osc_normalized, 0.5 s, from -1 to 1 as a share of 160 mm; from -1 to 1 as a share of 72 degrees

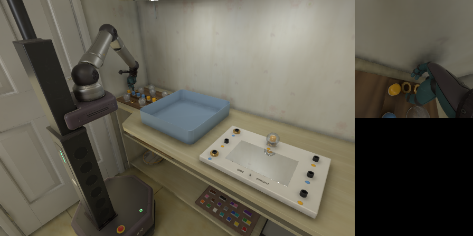R 573 393 57, 0 0 -100, 33 94 0, 47, tips 15 16 124, 24 77 125, 7 78 125, -10 40 66, -21 39 60. Base. Camera -314 -907 606, 64 58 -49, 65 -76 -5

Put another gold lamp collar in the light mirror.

[-0.001, -0.011, -0.001, 0.000, 0.000, 0.000, 0.02, 0.000, 0.000, 0.000, 0.000, 0.000, 0.000, 0.000, 0.000, 0.000, 0.000, 0.000, 0.000, 0.000, 0.000, 0.000, 0.000, 0.000, 0.000]
